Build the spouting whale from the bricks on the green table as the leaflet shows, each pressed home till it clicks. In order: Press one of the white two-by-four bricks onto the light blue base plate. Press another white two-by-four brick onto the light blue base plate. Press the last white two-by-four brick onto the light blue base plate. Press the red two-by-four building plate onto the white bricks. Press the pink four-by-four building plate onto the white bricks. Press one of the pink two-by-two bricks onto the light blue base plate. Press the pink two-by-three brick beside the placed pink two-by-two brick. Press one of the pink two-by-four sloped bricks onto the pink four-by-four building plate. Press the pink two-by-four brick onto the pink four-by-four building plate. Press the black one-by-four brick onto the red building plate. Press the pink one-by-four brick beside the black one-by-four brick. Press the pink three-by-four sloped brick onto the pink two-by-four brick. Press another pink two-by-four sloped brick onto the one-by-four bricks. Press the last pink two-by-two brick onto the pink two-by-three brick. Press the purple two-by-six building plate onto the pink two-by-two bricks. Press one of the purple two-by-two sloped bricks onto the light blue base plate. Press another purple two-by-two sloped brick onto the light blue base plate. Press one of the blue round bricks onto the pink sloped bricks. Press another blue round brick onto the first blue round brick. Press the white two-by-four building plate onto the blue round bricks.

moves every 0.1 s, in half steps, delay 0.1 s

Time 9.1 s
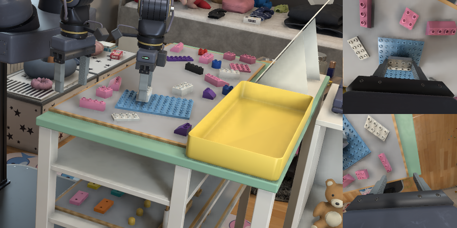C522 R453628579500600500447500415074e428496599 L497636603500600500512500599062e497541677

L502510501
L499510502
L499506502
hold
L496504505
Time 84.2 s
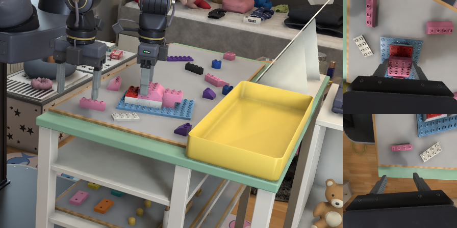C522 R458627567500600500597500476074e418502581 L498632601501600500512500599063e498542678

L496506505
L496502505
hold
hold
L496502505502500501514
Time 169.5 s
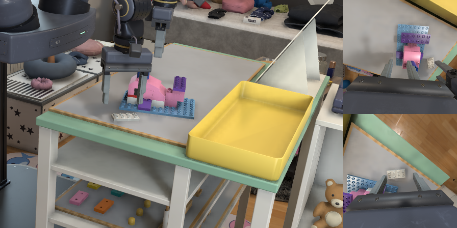C522 R485630571500600500405500468074e449508603 L505610616500600500492500400037e484514684

R510508517 L569532602
R503504510 L568548597
R499502504 L564560592
L555562580
L539552558
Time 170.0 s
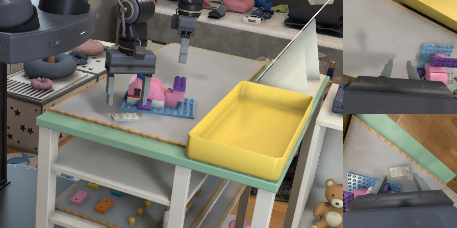C522 R487632574500600500405500468074e451509605 L523621640500600500492500400037e493514698

L525538540
L514520522
L505508511
hold
hold
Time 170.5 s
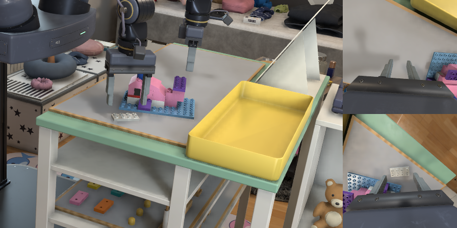C522 R487632574500600500405500468074e451509605 L528627647500600500492500400037e497518701

hold
R500512503500502500500
R500524503
R499536502
R500540503
R500534503
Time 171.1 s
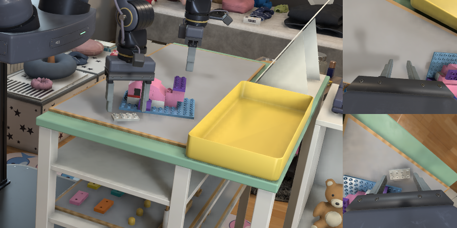C522 R487637573500600500405500469074e453512604 L528627647500600500492500400037e497518701

R500520503500500500460
R500508503500500500460
R500502503500500500460
hold
R499500504500500500460
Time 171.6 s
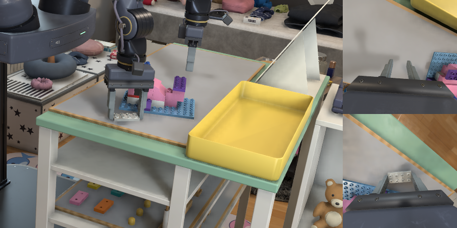C522 R487641573500600500405500469063e455515602 L528627647500600500492500400037e497518701

R499500504500500500490
R499498504500500500490
R499488502500500500490
R499472502
R499444504
R501418508500502500500
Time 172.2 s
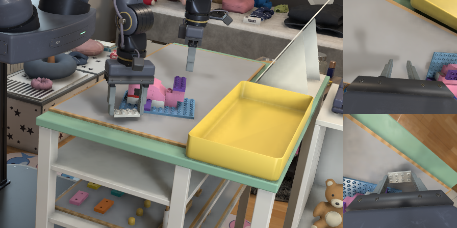C522 R487637573500600500405500469063e454513603 L528627647500600500492500400037e497518701

R504402518500506500500
R508398533499512502500
R513416554499520502500
R520434574500528500500
R524464589502534501500
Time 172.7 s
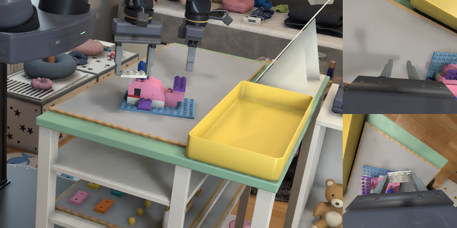C522 R489613581500600500402500479063e443500612 L527627647500600500492500400037e497518701

R525486595502536501500
R520502584499532502500
R516506566500526500500
R513506544500516500500
R507506525500508500500
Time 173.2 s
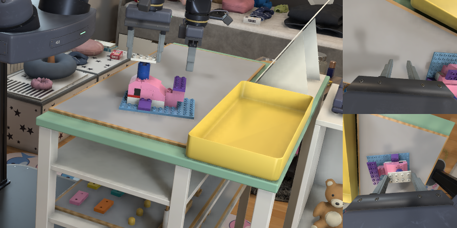C522 R495611601500600500400499507063e444498627 L528627647500600500492500400037e497518701

hold
hold
hold
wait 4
R497504500500496500500
R497508500501494498500
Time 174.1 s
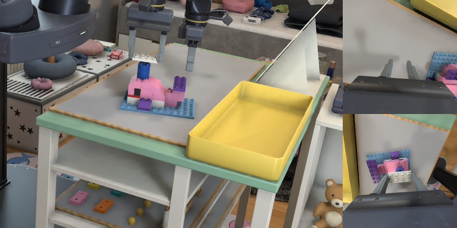C522 R495611603499600500400499508063e444498629 L528627647500600500492500400037e497518701

R499510502
R499508504500498500500
R501506506
hold
R502502504
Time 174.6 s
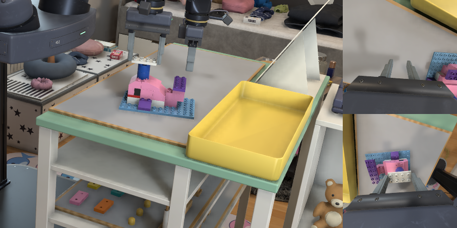C522 R495613602500600501400500505063e445499628 L528627647500600500492500400037e497518701

R503502500
R498502499
R494502501
R495508504
R498514506
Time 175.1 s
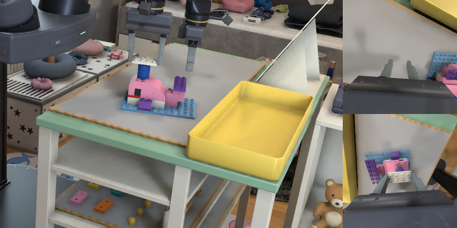C522 R495613602500600501400500505063e445499628 L528627647500600500492500400037e497518701

R499518504
R499516504500500500500
R499510504
R499504504
hold
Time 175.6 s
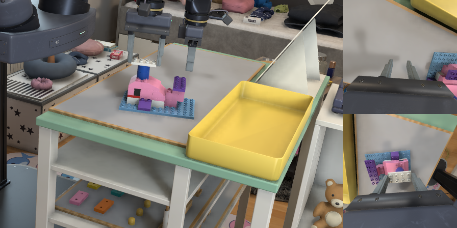C522 R495614602500600500400500505063e446499628 L527627647500600500492500400037e497518701

hold
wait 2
R499504504500500500514
R499504504500500500507
hold
hold
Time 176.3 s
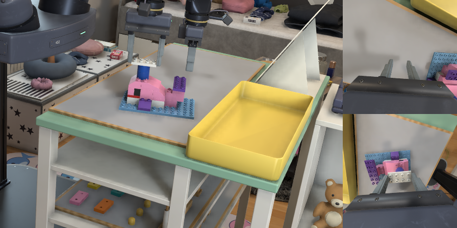C522 R495614602500600500400500505067e445499628 L528627647500600500492500400037e497518701

R500494503
R500480503
R496462502
R486444499
R469440495e448468479
